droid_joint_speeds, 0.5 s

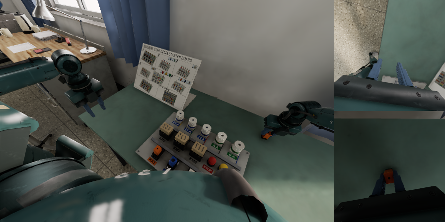R joints 86 32 -117 61 -83 54 26, 609 -274 34, 18 1 -98, 4 -100 0, 21. L joints 99 101 -101 122 88 -88 -82, 301 448 173, 2 -1 -100, 98 -21 2, 40. Torso joints 422. Base. Head 25 47. Camera 102 34 550, 62 29 -73, 42 -91 0

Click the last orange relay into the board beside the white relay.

[0.12, 0.06, 0.01, 0.12, 0.00, 0.10, 0.04, 1.00, 0.00, 0.00, 0.00, 0.00, 0.00, 0.00, 0.00, 0.64, 0.000, 0.000, 0.000, 0.000, 0.00, 0.00]
